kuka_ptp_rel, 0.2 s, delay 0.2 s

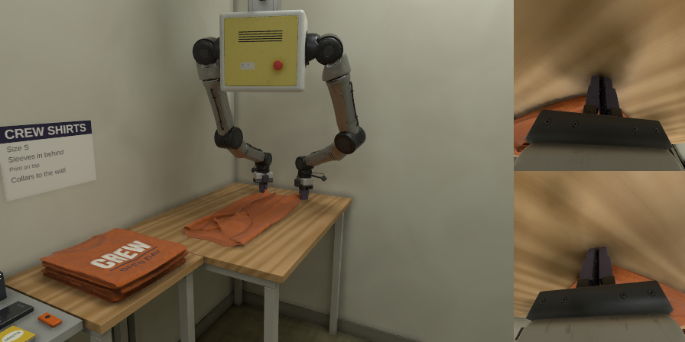R joints 14 20 -56 74 25 -67 -74, 360 -141 795, 0 1 -100, -87 -49 0, 5. L joints 13 -6 -20 56 -1 -70 -130, 425 80 795, 0 -1 -100, 49 -87 0, 6. Torso joints 606. Base. Camera -1372 -251 1302, 96 19 -21, 20 -98 1

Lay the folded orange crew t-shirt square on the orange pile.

R: PTP_REL {A1 -0.53, A2 0.49, A3 -0.28, A4 2.00, A5 -1.79, A6 -0.75, A7 1.56}
R: GRIP(4.7)
L: PTP_REL {A1 -1.27, A2 0.40, A3 -0.26, A4 2.66, A5 -0.37, A6 -0.50, A7 0.28}
L: GRIP(4.9)
